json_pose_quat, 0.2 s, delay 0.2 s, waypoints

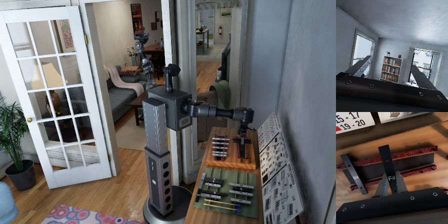R 518 -412 121, 0 0 -100, -82 -58 0, 21. L 176 491 1027, -63 -71 33, -75 66 -3, 110. Base. Camera -1086 -1409 1241, 57 71 -40, 76 -64 -6
{"right": {"position": [0.518, -0.412, 0.121], "rotation": [0.001, -0.888, 0.460, 0.003], "gripper": 0.021}, "left": {"position": [0.176, 0.491, 1.027], "rotation": [0.738, 0.229, -0.533, 0.345], "gripper": 0.110}, "base": [0.000, 0.000, 0.000]}

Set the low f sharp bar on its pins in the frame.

{"right": {"position": [0.565, -0.382, 0.091], "rotation": [0.002, -0.888, 0.459, -0.002], "gripper": 0.012}, "left": {"position": [0.175, 0.491, 1.027], "rotation": [0.737, 0.231, -0.535, 0.344]}}
